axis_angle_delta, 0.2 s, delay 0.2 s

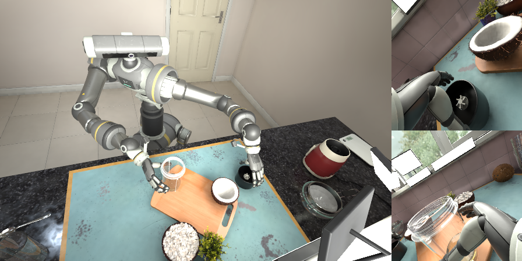R 538 434 92, -41 85 -34, 90 44 0, 81, tips 13 -18 99, 18 96 100, 3 97 102, -11 97 98, -24 94 81. L 335 726 54, 0 0 -100, -71 -71 0, 81, tips 13 22 97, 18 -100 98, 3 -101 99, -10 -101 95, -23 -96 80. Camera 897 622 754, -69 -22 -70, -42 90 14

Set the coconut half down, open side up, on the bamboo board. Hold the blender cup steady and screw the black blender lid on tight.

right position: -0.5 1.1 -0.3; rotation: 0.09 -0.30 -0.95 0.1; thumb: 0.0 0.0 0.0; index: 0.0 0.0 0.0; middle: 0.0 0.0 0.0; ring: 0.0 0.0 0.0
left position: -0.1 0.0 0.0; rotation: 0.39 -0.90 0.20 0.1; thumb: 0.0 0.0 0.0; index: 0.0 0.0 0.0; middle: 0.0 0.0 0.0; ring: 0.0 0.0 0.0; little: 0.0 -0.2 -0.2
